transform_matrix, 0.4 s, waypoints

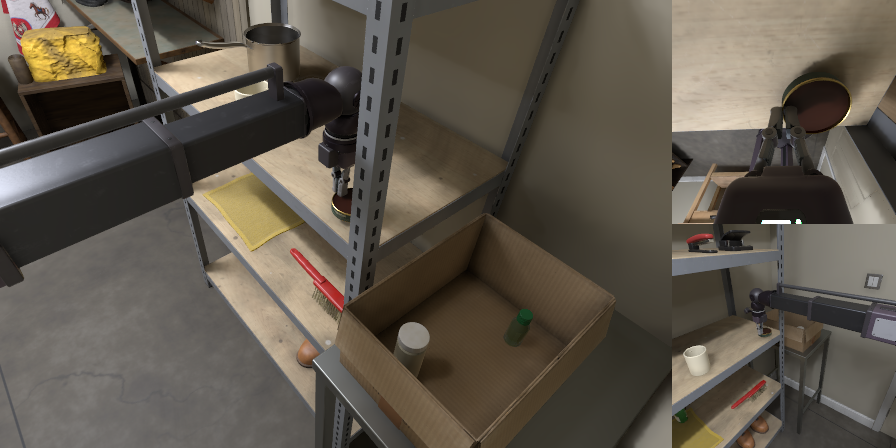R 620 598 185, 0 0 -100, 71 -70 0, 2. Camera 658 -51 711, -5 72 -69, 99 10 4
matrix: 0.704 0.710 -0.003 0.620 0.710 -0.704 -0.003 0.598 -0.005 0.000 -1.000 0.185; gripper: 0.002

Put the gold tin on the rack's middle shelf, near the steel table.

matrix: 0.705 0.710 -0.002 0.620 0.710 -0.705 -0.004 0.598 -0.005 0.001 -1.000 0.176; gripper: 0.000
